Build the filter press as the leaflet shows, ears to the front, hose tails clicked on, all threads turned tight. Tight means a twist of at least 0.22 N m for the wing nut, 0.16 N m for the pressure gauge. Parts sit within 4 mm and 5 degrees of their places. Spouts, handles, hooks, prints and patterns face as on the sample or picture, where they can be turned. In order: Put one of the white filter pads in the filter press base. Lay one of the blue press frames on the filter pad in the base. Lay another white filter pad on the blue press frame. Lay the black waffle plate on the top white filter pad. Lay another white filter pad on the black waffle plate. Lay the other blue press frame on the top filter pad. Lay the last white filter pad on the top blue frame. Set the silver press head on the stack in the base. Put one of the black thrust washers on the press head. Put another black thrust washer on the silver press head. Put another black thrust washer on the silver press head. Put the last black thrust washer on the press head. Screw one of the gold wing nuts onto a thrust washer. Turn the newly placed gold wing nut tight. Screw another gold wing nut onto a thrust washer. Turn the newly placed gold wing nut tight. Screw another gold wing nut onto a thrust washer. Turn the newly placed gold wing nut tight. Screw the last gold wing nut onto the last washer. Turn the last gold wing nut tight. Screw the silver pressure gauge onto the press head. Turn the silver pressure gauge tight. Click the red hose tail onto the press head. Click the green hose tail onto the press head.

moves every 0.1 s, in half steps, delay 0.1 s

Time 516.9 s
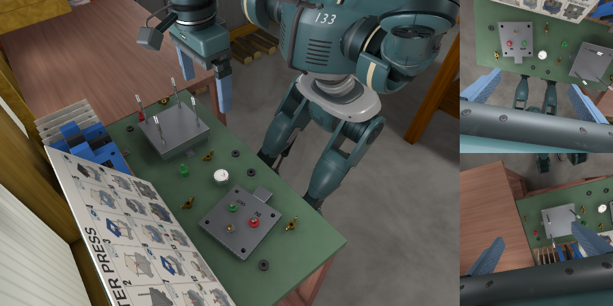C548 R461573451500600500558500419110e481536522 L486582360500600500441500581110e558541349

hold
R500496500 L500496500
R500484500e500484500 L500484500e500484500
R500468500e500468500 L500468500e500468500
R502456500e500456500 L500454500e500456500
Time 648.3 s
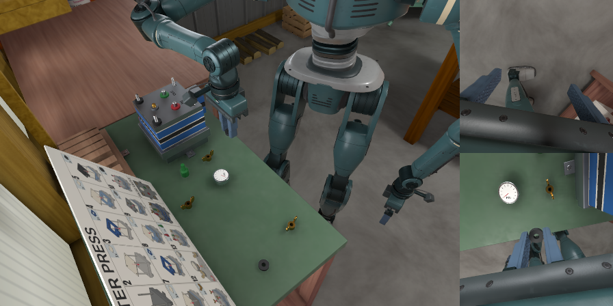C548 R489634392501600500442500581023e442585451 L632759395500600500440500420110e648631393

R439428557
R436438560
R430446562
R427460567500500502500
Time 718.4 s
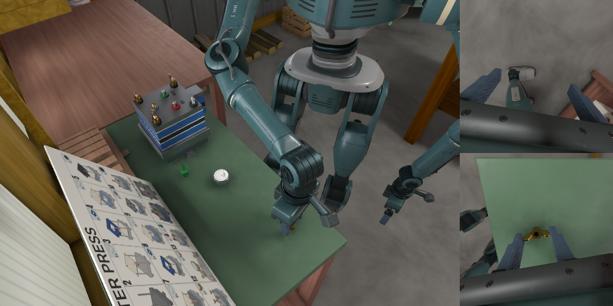C548 R526663335500600500435500424043e493594401 L632759395500600500440500420110e648631393

R492470503500502500500
R483458510500506500500
R463450523500516500500
R441448539500526500500
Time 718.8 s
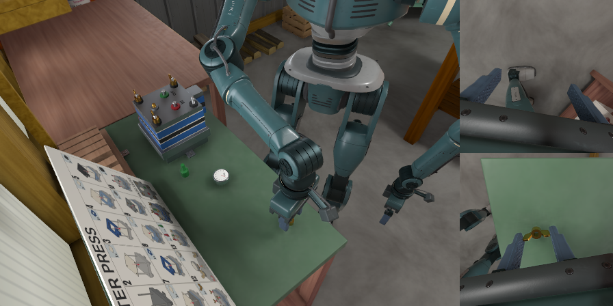C548 R524656337500600500432500426043e486591403 L632759395500600500440500420110e648631393

R426446547500530500500
R423446553502532500500
R426448559502534500500
R431450566502536500500
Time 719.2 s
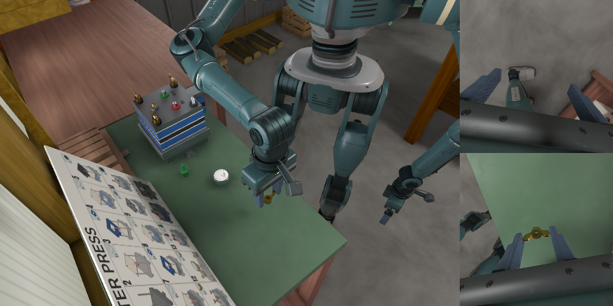C548 R509644347500600500418499443043e467589413 L632759395500600500440500420110e648631393

R438454577502538500500
R443456585500538500500
R448460588500538500500
R448460590502538500500
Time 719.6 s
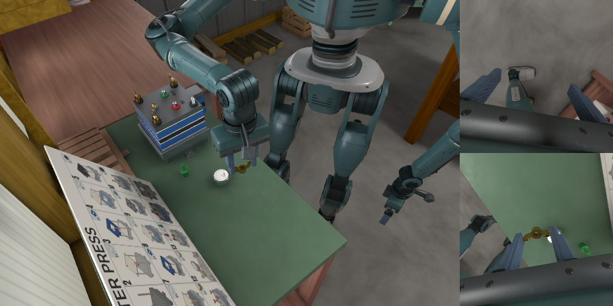C548 R496634363500600499406499467043e453587428 L632759395500600500440500420110e648631393

R450460590502538500500
R450460590502538500500
R450460592502538500500
R448460592502538500500
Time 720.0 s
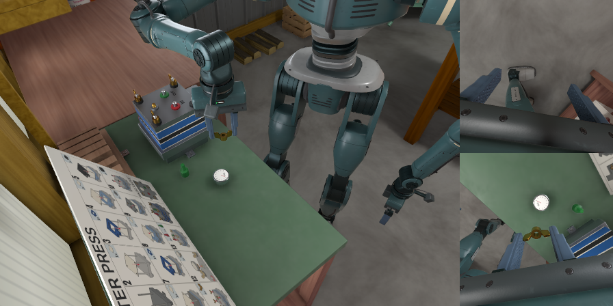C548 R486626382499600499400499494043e443583446 L632759395500600500440500420110e648631393

R450460590502538498500
R450462588502540498500
R455468579502538500500
R459474568502538500500
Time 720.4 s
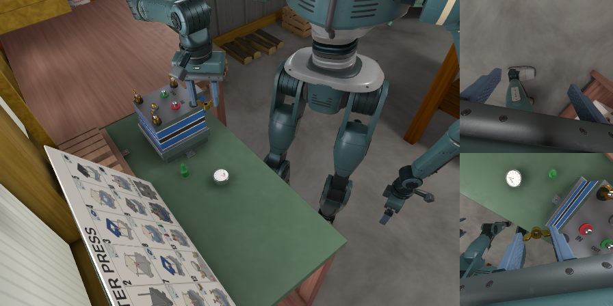C548 R475617401500600499403500522043e437577466 L632759395500600500440500420110e648631393

R469488549502538500500
R476500530500536500500
R484510512500532500500
R488512502500528500500
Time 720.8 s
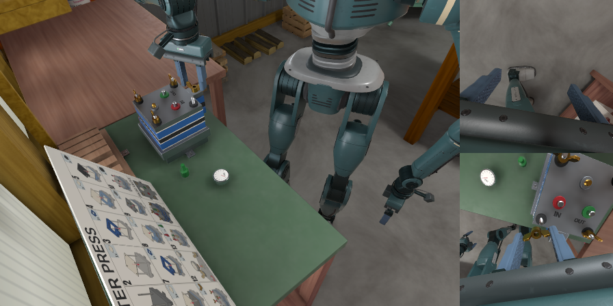C548 R469615410500600500412500547043e437574477 L632759395500600500440500420110e648631393

R494512499500522500500
R496508499500516500500
R498504498500510500500
R498502498
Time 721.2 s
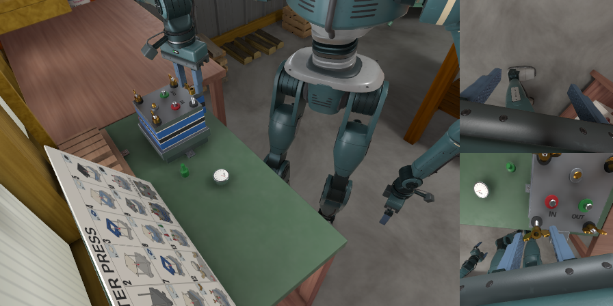C548 R468618410500600500420500560043e437575478 L632759395500600500440500420110e648631393

hold
hold
hold
R500506500500500502500
R500512500501500504500
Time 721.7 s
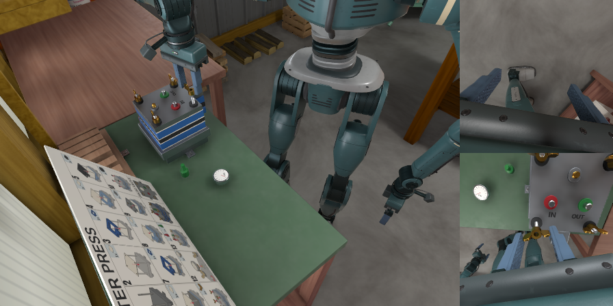C548 R468618410499600500421499561043e437575478 L632759395500600500440500420110e648631393

R500516500
R500516500
R500518500
R500518500
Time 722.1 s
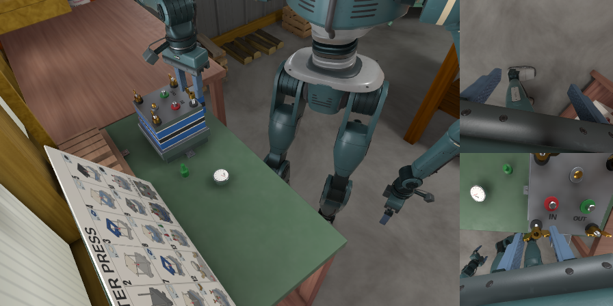C548 R468622410498600500420498561043e437576477 L632759395500600500440500420110e648631393

R500518500
R500516500
hold
hold
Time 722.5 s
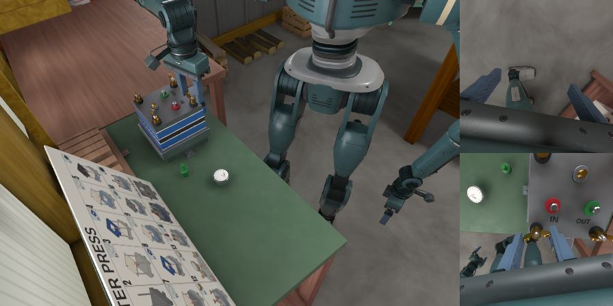C548 R468624410498600500420498561043e438577478 L632759395500600500440500420110e648631393

R500502500500516500500
R500500500500536498500
R500498500500568498500
R500498500498588498510
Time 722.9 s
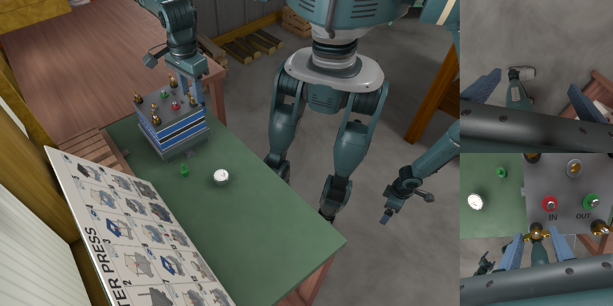C548 R468624410499600501439499579043e438577478 L632759395500600500440500420110e648631393

R500498500498564498509
R500500500498526500500
hold
R504500501
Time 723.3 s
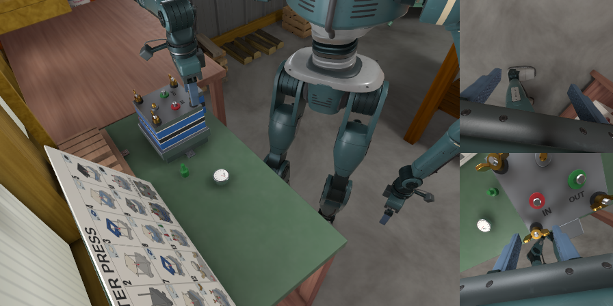C548 R467624410498600500464500593052e438577478 L632759395500600500440500420110e648631393

R517500508500500498500
R529500516502502498500
R515500522
R491500520500498498500
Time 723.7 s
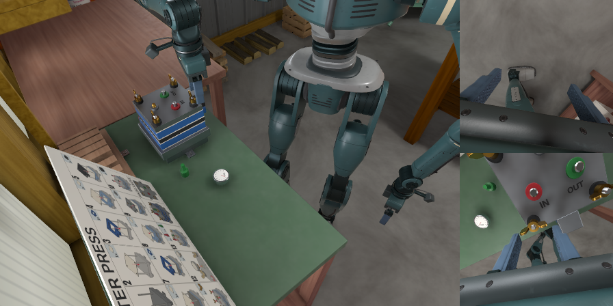C548 R471624413499600500465499594052e438577479 L632759395500600500440500420110e648631393

R460500502500488498500
R443500484500478500500
R440500490500472502500
R452500507498470500500
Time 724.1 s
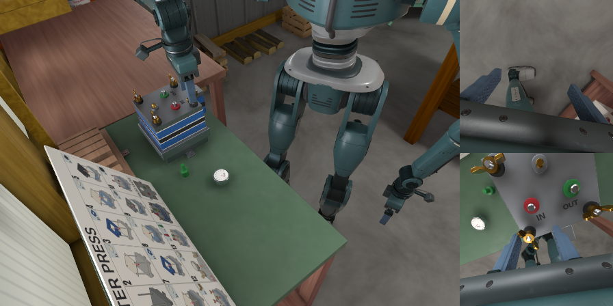C548 R462624412500600500452500588052e438575483 L632759395500600500440500420110e648631393

R469500525500472500500
R482500533500472502500
R506500540500470502500
R530500538500470500500
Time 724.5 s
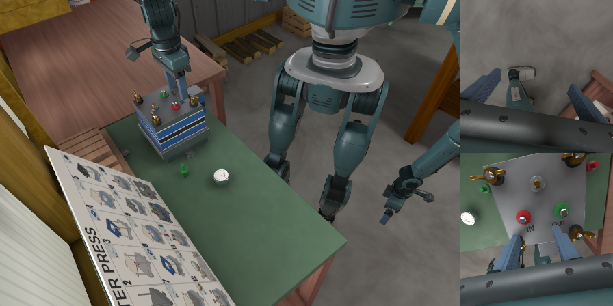C548 R458624418499600500435500576053e439571491 L632759395500600500440500420110e648631393

R539500519502472500500
R538500497502470500500
R529502474500470500500
R519502461500470500500
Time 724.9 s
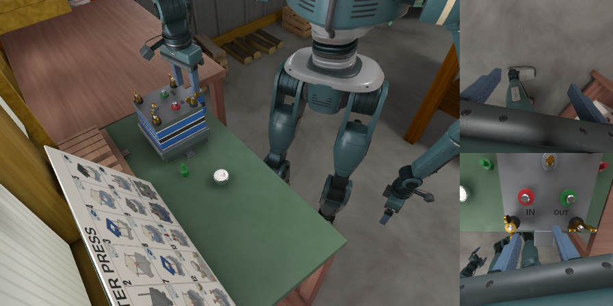C548 R465624418499600500421499561052e439573488 L632759395500600500440500420110e648631393

R499500448500470498500
R477500441500472498500
R461500453498472500500
R456500478498472500500
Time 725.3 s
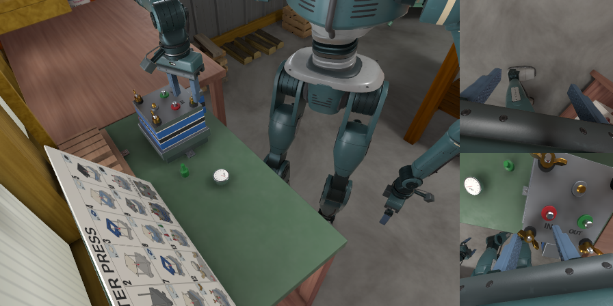C548 R462625408500600500409500542052e438577479 L632759395500600501440500420110e648631393

R460500502500472500500
R466500517500472502500
R483500535500472502500
R503500548500470500500
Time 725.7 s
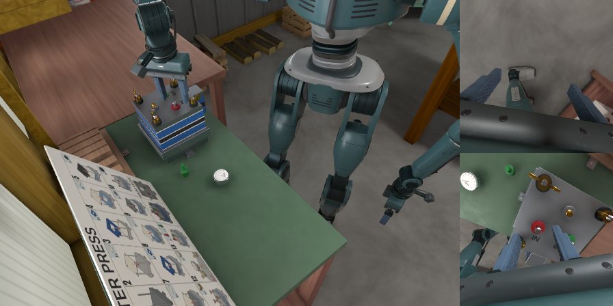C548 R455625411500600500403500523053e438575484 L632759395500600501440500420110e648631393

R520500540500470500500
R533502520500470500500
R538502497502472500500
R538502481502472500500e493510467
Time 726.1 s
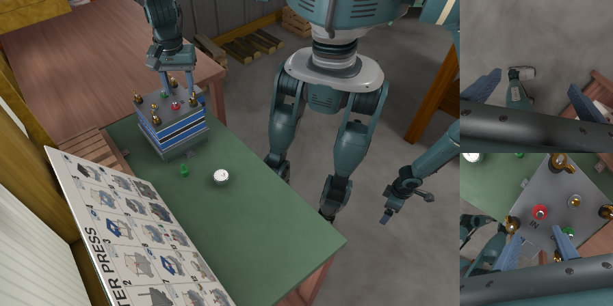C548 R460625415499600500400499502052e439574487 L632759395500600500440500420110e648631393

R530500457500470500500
R518500439500470500500
R496500440500472498500
R480500456500472498500
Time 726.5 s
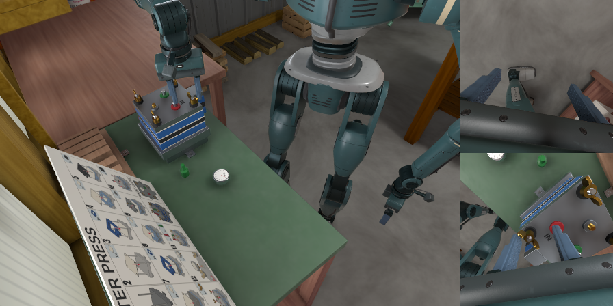C548 R464625405500600500402500480052e437578475 L632759395500600500440500420110e648631393

R467500478500472500500
R463500493498472502500
R464500517498472500500
R473502540500472500500
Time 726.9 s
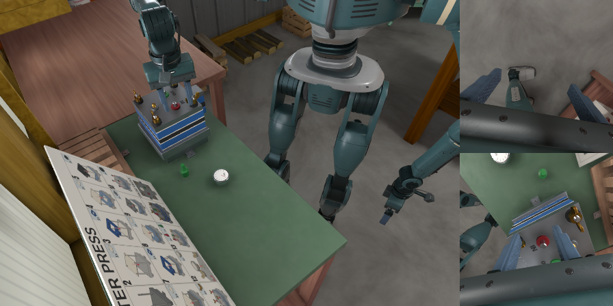C548 R457625403500600500408500461052e437577476 L632759395500600501440500420110e648631393

R494502545500470500500
R515500534500470500500
R531500518500470500500
R541500506502470500500
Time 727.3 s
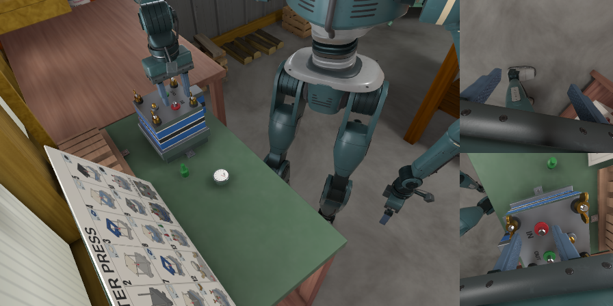C548 R459625410500600499419499442052e438575482 L632759395500600500440500420110e648631393

R550500485502470500500
R551500460500472500500
R533500449500472500500
R509500452500472500500
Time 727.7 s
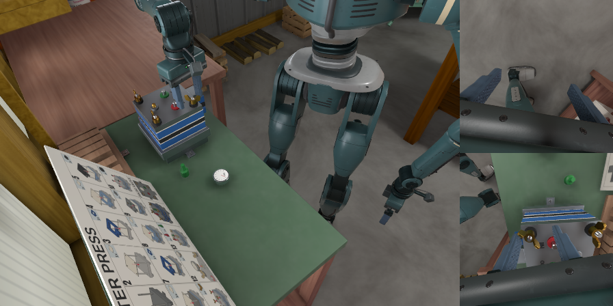C548 R468625404500600500433500426052e438579472 L632759395500600500440500420110e648631393

R488500461500472500500
R474500473498472500500
R461500493498472500500
R454500517500472500500
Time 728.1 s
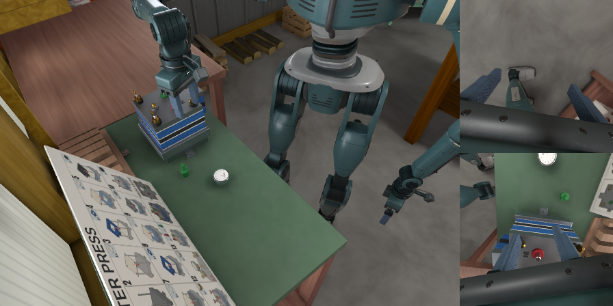C548 R463625399500600500450500414053e438579469 L632759395500600501440500420110e648631393

R468502531500470500500
R491502536500470500500
R515502534500470500500
R529500530500474502500
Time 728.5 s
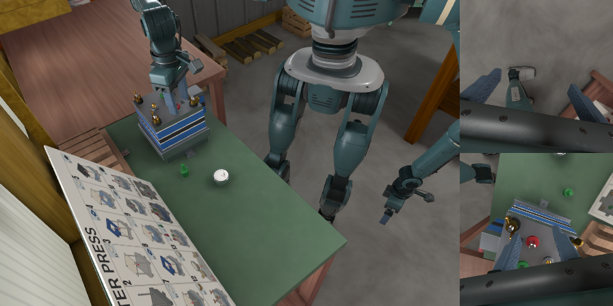C548 R461625405500600499469499405052e437577476 L632759395500600500440500420110e648631393

R539500519502482500500
R545500506
R532500510
R511500521
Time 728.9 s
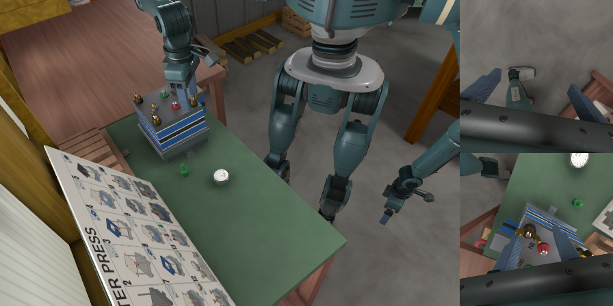C548 R468625407500600500477500403052e437578476 L632759395500600501440500420110e648631393

R499500520
hold
hold
R500500498500500500472
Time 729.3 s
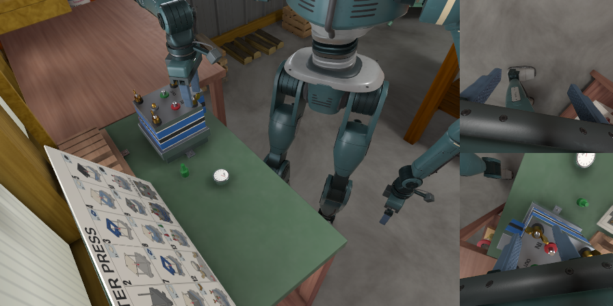C548 R468625410500600500477500403052e438577478 L632759395500600500440500420110e648631393

R500500500
hold
hold
hold
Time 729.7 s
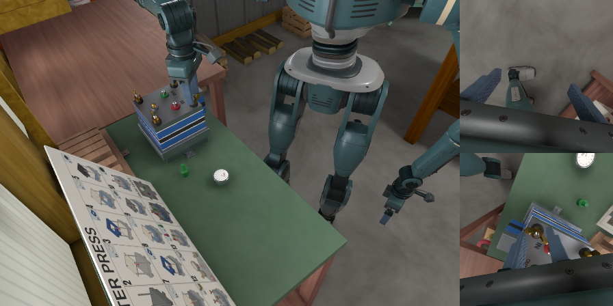C548 R468625410500600500477500403024e438577478 L632759395500600500440500420110e648631393

hold
R500500500500508500500
R500500500500544500500
R500500500500584500500
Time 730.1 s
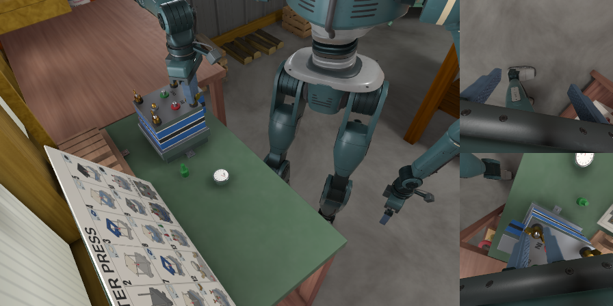C548 R468625410500600500465500406024e438577478 L632759395500600500440500420110e648631393

R500500500500604500500e500494498
R500500500500608500500
R500500500500610500500
R500500500500610500500
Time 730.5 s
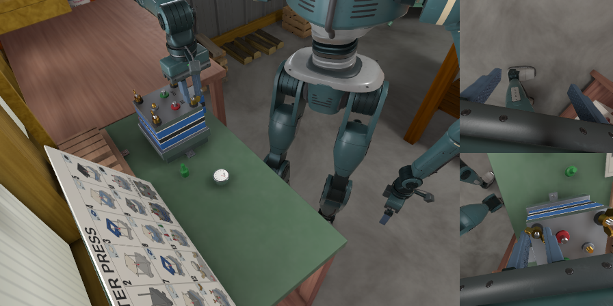C548 R468625410500600500410500457025e438576478 L632759395500600500440500420110e648631393

R498500500500608500500
R498500500500602500500
R500500500500568500500
R500500502500528500500
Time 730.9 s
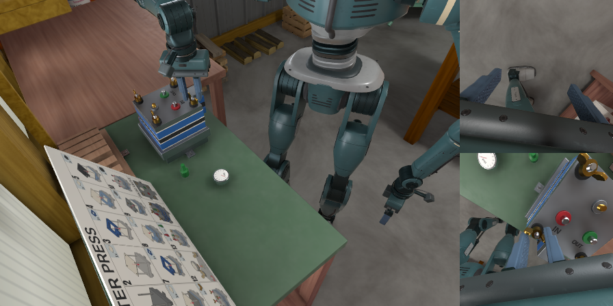C548 R468625410500600500402500520026e438577478 L632759395500600500440500420110e648631393

hold
R500500502500506500500
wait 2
R500498502500498500506
R500496502500492500500
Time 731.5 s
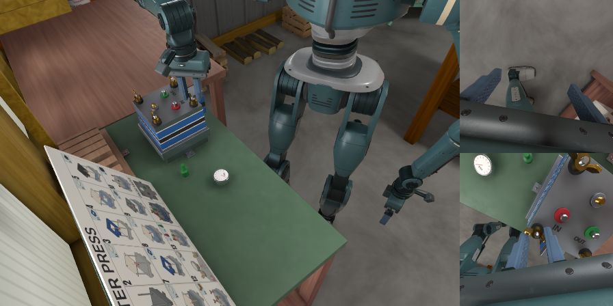C548 R468625410500600500402500521026e438577479 L632759395500600500440500420110e648631393

R500486500500484500500
R501478496500480500500
R508472483500482500500
R515474466500484500525
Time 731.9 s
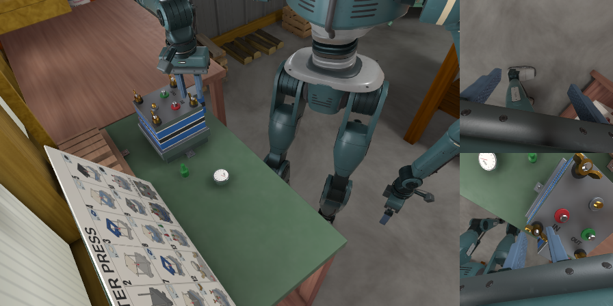C548 R468622409500600500400500509032e437577476 L632759395500600500440500420110e648631393

R522492442502484500500
R526510426500482500500
R526534424500478500500
R522552428500474500500
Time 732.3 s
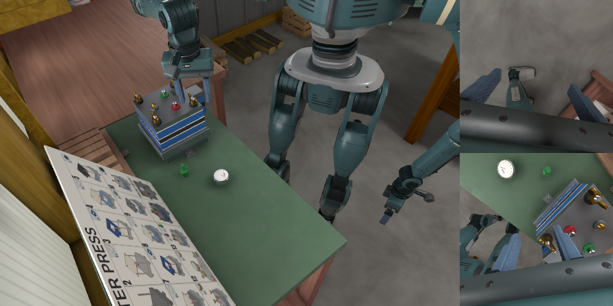C548 R473622397500600500400500497057e439582460 L632759395500600500440500420110e648631393

R521568434500470500500
R522576438498470500500
R524582442498474500500
R528582443498480500500
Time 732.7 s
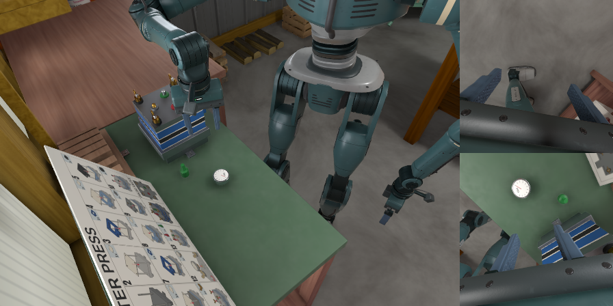C548 R477636383500600501403500476057e444589448 L632759395500600500440500420110e648631393

R529576449498486500500
R526566458498490500500
R522552469500492500500
R517536477
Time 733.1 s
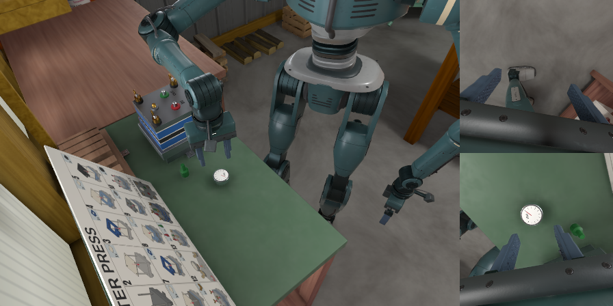C548 R483651373500600500406500466057e450596439 L632759395500600500440500420110e648631393

R510520484498498500500
R505510493
R500504498
hold
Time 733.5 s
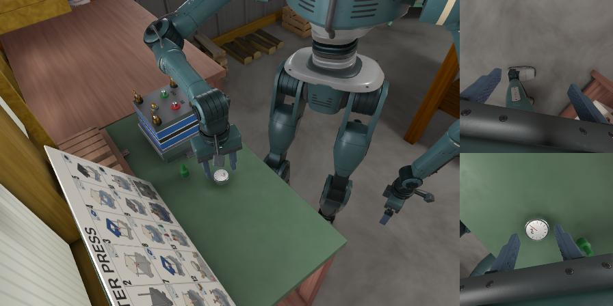C548 R485655371500600500406500465057e451597438 L632759395500600500440500420110e648631393

hold
hold
R500504500
R500510500
R500518502
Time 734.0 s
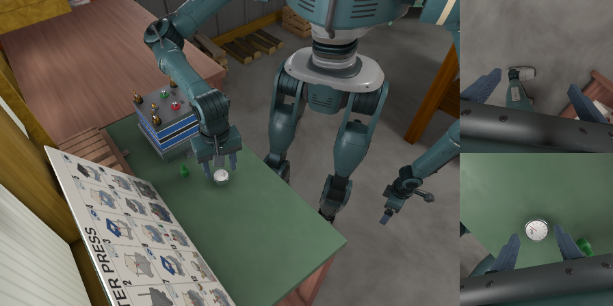C548 R484656370500600500406500465057e451597438 L632759395500600500440500420110e648631393

R498524502
R498528500
R500526500
R500518500
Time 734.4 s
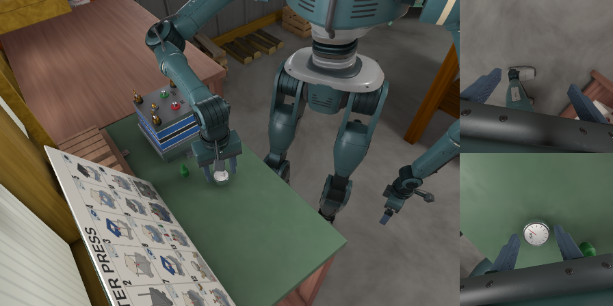C548 R484661371500600500406500465057e452599438 L632759395500600500440500420110e648631393

R500510500
hold
hold
R500500500500500500460
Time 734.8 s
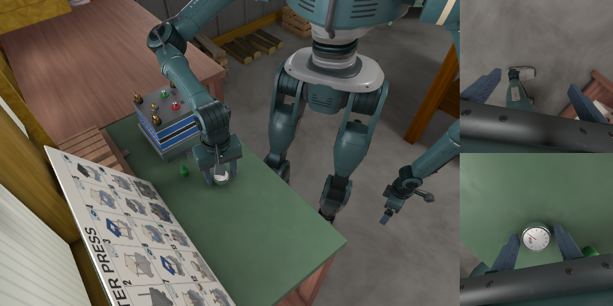C548 R484663371500600500406500465057e452600438 L632759395500600500440500420110e648631393

R500500500500500500460
R500500500500500500460
R500498500500500500460
R500498500500500500490
